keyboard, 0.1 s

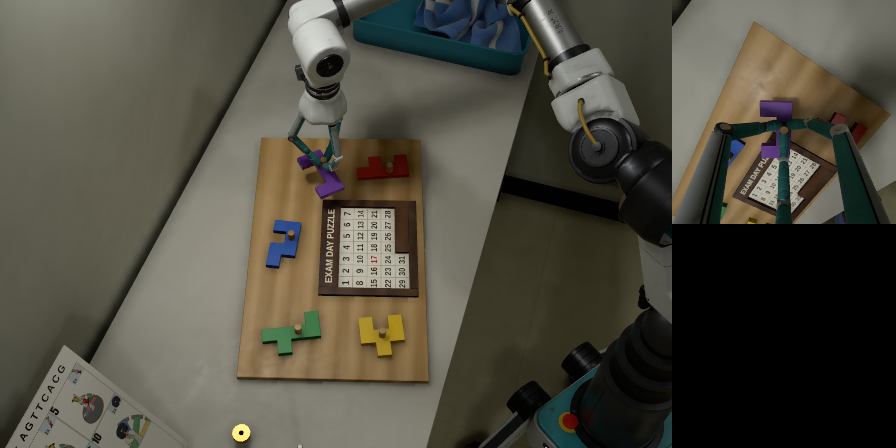R -42 1282 1044, -2 100 2, 100 2 -1, 8, tips 0 -11 198, 9 5 198, -9 5 198. Camera 2166, -1 82 57, 100 1 0

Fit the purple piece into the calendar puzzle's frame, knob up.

> d9 s10 q8 x8 middle 0 1 1
